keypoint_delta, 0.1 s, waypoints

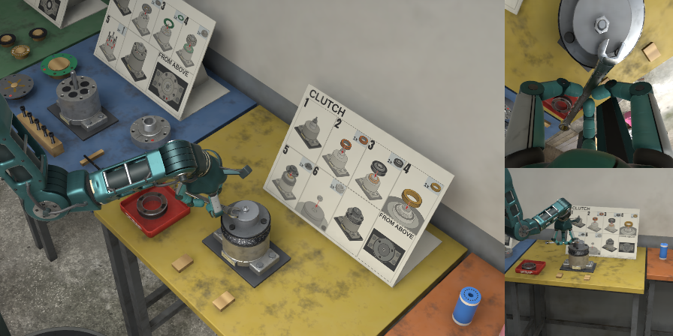R -100 1212 1042, 4 100 6, -52 7 -85, 14, tips 0 -19 136, 12 7 133, -12 7 133. Camera 2177, 0 72 69, 100 0 0

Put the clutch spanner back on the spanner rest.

R497499480492501490507499512t500504497i498499499m503499499
